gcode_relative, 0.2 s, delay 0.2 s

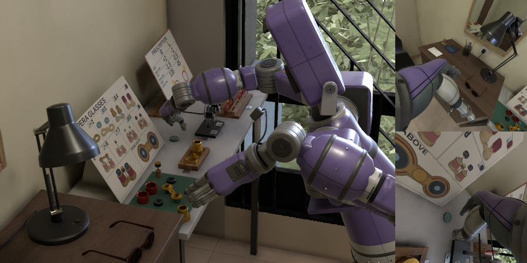R 638 -420 74, -18 -44 -88, 92 -38 0, 26, tips 15 18 125, 15 75 126, 7 43 74, -10 41 66. L 296 363 382, 48 -57 -67, -62 -76 20, 96, tips 15 12 123, 21 -106 124, 4 -106 125, -13 -107 122. Base. Camera -33 1544 1169, 26 -84 -48, -96 -28 -2

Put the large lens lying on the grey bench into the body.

T1 G91 G1 X7.0 Y-6.4 Z-11.3 A0.5 B-0.3 C-1.4 S26.2
